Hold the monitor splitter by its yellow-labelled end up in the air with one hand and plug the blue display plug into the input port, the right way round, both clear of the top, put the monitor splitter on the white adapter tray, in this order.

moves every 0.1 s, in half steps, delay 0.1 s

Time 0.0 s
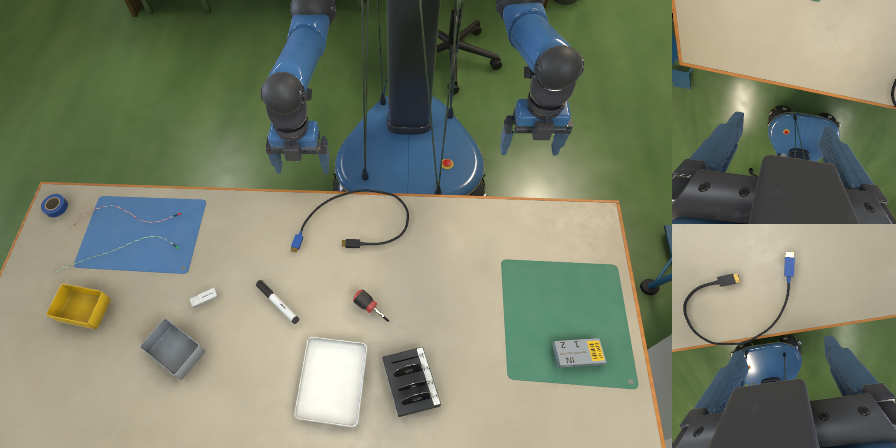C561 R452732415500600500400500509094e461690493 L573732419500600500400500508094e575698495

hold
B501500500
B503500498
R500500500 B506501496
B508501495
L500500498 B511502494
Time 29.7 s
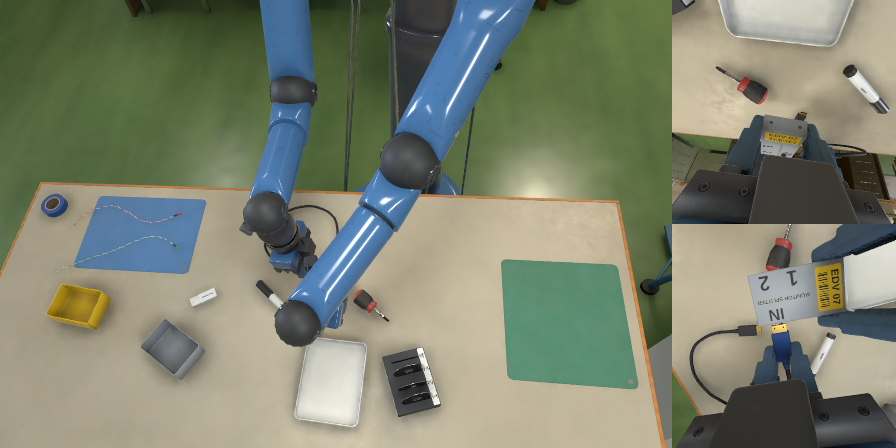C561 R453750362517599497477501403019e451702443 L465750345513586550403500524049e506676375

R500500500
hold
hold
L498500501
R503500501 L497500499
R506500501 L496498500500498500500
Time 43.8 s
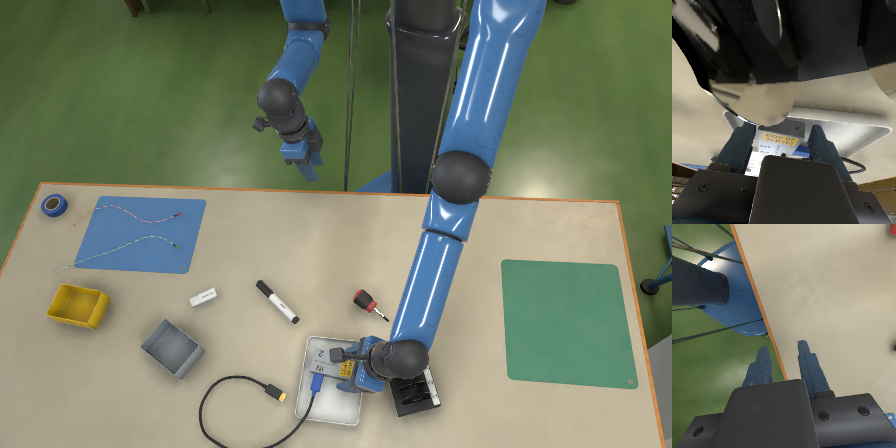C561 R457741419517598495478499403034e456706498 L471773315450586512476499403063e528686374

L501492502
L500478500
L502462499
L506442498
L512430497500502500500
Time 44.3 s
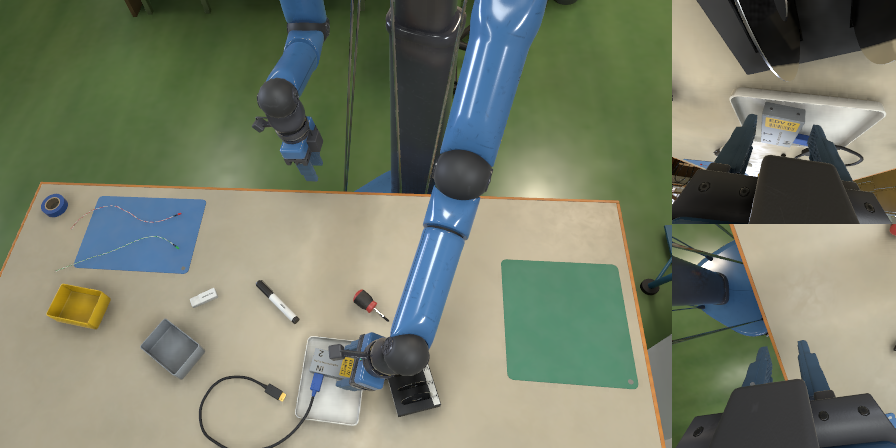C561 R457741419517598495478499403034e456706498 L472767315450586512476499403064e529689377

L515426498
L515434498
L511454498502500499500
L506474498
L502488499
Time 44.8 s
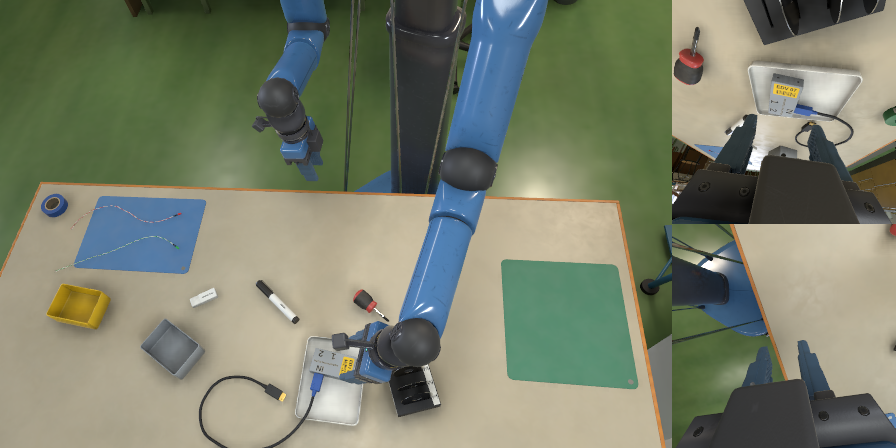C561 R457741419517598495478499403034e456706498 L475750314451586512475499403064e532693382

L500496500
hold
hold
hold
hold
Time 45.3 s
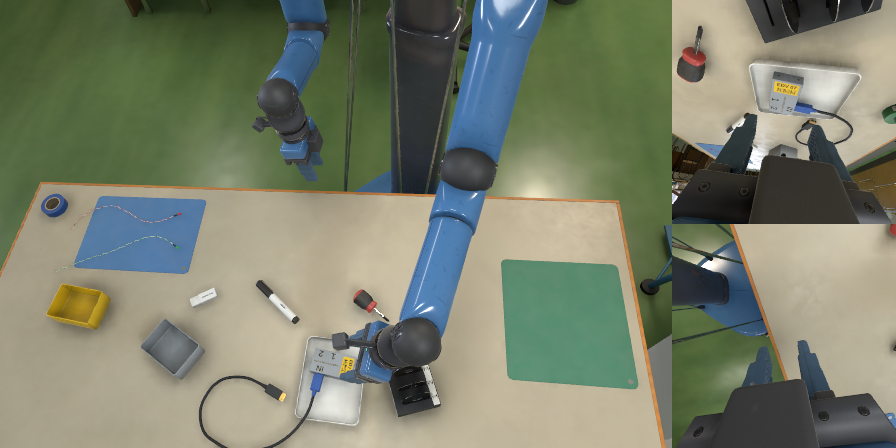C561 R457741419517598495478499403034e456706498 L475749314451586512475500403064e532693382

hold
hold
hold
hold
hold
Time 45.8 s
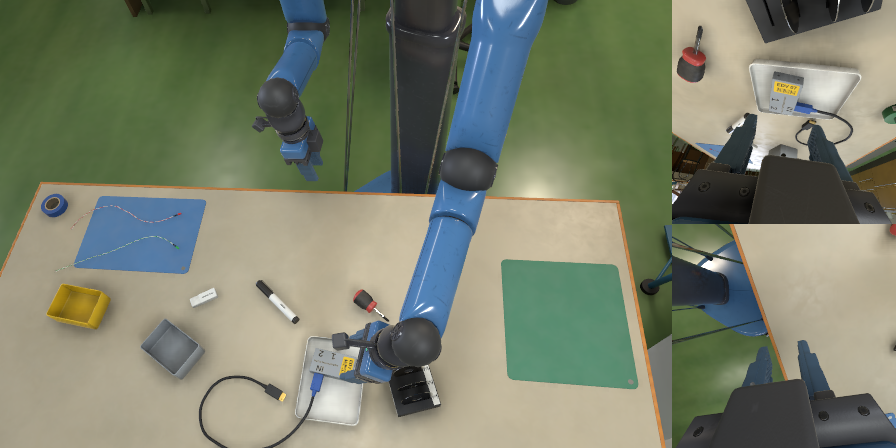C561 R457741419517598495478499403034e456706498 L475749314451586512475500403064e532693382

done
